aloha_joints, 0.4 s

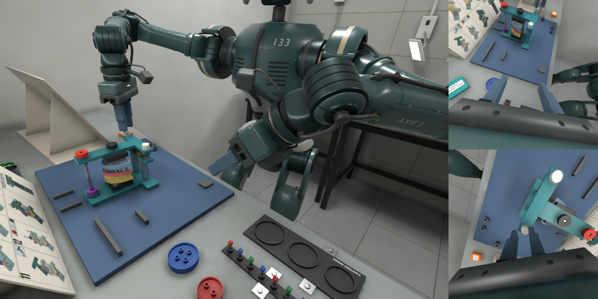R joints 112 49 -110 107 -78 83 112, 445 -221 1015, 0 0 -100, 85 53 0, 23. L joints 73 56 -67 102 115 -70 131, 461 137 1042, 0 -71 -71, -100 0 0, 64. Torso joints 406. Base. Camera 759 342 1249, -72 -52 -46, -60 80 3
[1.276, 0.971, -1.162, 1.783, 2.015, -1.217, 2.284, 0.58, 1.953, 0.859, -1.923, 1.861, -1.353, 1.447, 1.957, 0.20, 0.406, 0.000, 0.000, 0.000]

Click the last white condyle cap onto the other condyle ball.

[1.277, 0.968, -1.162, 1.779, 2.015, -1.218, 2.284, 0.58, 1.937, 0.894, -1.936, 1.901, -1.380, 1.429, 1.965, 0.20, 0.406, 0.000, 0.000, 0.000]
